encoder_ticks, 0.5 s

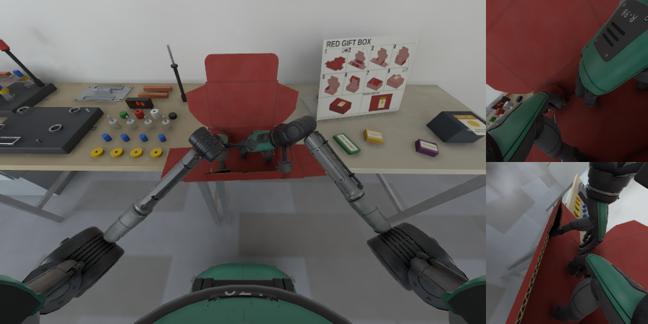R joints 33 23 -32 104 47 -74 -42, 503 -46 818, 24 -5 -97, 25 97 2, 72, tips 15 3 124, 21 91 125, 4 89 125, -13 90 122, -28 92 108. L joints 31 22 -42 114 4 -88 48, 496 68 822, 4 -1 -100, -100 -5 -4, 96, tips 18 10 123, 21 -103 125, 4 -106 125, -13 -107 122, -28 -101 104. Torso joints 232. Base. Head 0 45. Camera 137 0 1275, 60 0 -80, 0 -100 0
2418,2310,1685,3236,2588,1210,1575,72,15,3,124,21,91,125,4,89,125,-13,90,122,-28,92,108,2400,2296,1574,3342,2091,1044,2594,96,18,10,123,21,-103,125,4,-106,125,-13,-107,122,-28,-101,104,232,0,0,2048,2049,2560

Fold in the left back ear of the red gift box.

2419,2308,1677,3221,2579,1210,1574,56,18,8,124,22,85,126,4,89,125,-13,90,122,-28,92,108,2404,2293,1575,3331,2093,1049,2592,96,16,8,123,22,-107,124,4,-106,125,-13,-107,122,-28,-104,102,232,0,0,2048,2048,2560
